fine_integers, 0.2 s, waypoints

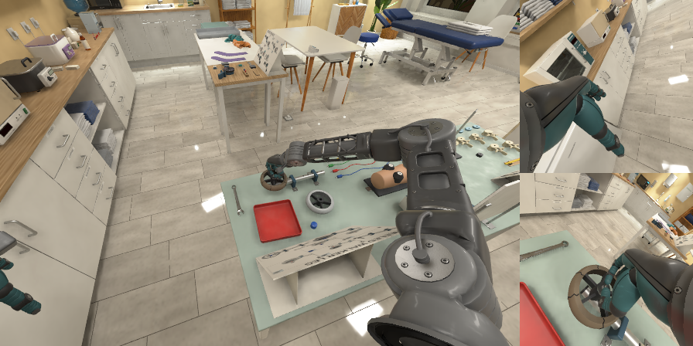R 455 -629 95, -1 1 -100, 91 -41 -2, 2, tips 18 33 107, 20 57 109, 7 45 63, -10 42 57. L 600 60 391, 0 0 -100, -100 0 0, 96, tips 15 12 123, 21 -106 124, 4 -106 125, -13 -107 122. Head -60 47. Camera 201 -69 767, 35 -59 -73, -86 -51 0
45540,-62949,9474,-26314,-16930,134,214,1789,3340,10663,2003,5650,10872,674,4458,6313,-987,4187,5650,60022,5953,39073,22214,-22199,6,9600,1511,1198,12309,2107,-10567,12423,400,-10621,12529,-1251,-10689,12155,-10393,8195

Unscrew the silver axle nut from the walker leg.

45395,-62899,9262,-23704,-20375,83,0,1866,3995,10328,2040,4679,10328,676,4475,6289,-984,4202,5633,59966,5982,39055,22235,-22185,-10,9600,1511,1198,12309,2107,-10567,12423,400,-10621,12529,-1251,-10689,12155,-10365,8198
